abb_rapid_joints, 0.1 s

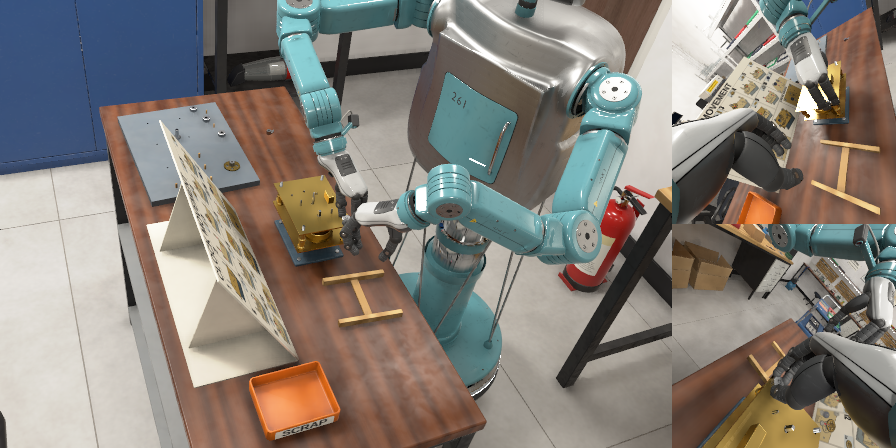R joints 92 30 -96 94 99 -43 -21, 480 -12 969, 1 5 -100, 17 98 5, 9, tips 14 35 123, 24 60 125, 6 59 124. L joints 65 25 -38 84 71 -87 -26, 558 123 1031, 0 0 -100, -42 91 0, 33, tips 16 -23 124, 21 -71 126, 4 -71 126. Torso joints 329. Base. Camera 1267 646 1892, -55 -48 -68, -73 67 12
T_ROB_R: MoveAbsJ [91.6,29.5,-96.5,94.3,98.8,-43.4,-21.4], vmax, fine, tool0;
T_ROB_R: g_MoveTo 8.9;
T_ROB_R: Set_thumb [14.1,35.3,123.4];
T_ROB_R: Set_index [23.7,59.6,124.7];
T_ROB_R: Set_middle [5.6,58.9,124.4];
T_ROB_L: MoveAbsJ [65.5,24.9,-37.8,83.6,70.8,-86.6,-25.6], vmax, fine, tool0;
T_ROB_L: g_MoveTo 33.3;
T_ROB_L: Set_thumb [15.6,-22.7,124.4];
T_ROB_L: Set_index [20.9,-71.0,125.7];
T_ROB_L: Set_middle [4.2,-71.1,125.5];
Set_torso [329.0];
Set_base [0.0,0.0,0.0];

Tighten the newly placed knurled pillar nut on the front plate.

T_ROB_R: MoveAbsJ [94.6,31.0,-101.1,102.0,79.3,-39.1,10.2], vmax, fine, tool0;
T_ROB_R: g_MoveTo 0.0;
T_ROB_R: Set_thumb [17.4,51.3,117.5];
T_ROB_R: Set_index [22.0,51.8,121.9];
T_ROB_R: Set_middle [5.4,52.0,121.4];
T_ROB_L: MoveAbsJ [65.4,24.8,-37.8,83.4,70.7,-86.5,-25.7], vmax, fine, tool0;
T_ROB_L: g_MoveTo 33.9;
T_ROB_L: Set_thumb [15.4,-21.9,124.6];
T_ROB_L: Set_index [20.9,-71.1,125.9];
T_ROB_L: Set_middle [4.2,-71.3,125.6];
Set_torso [330.0];
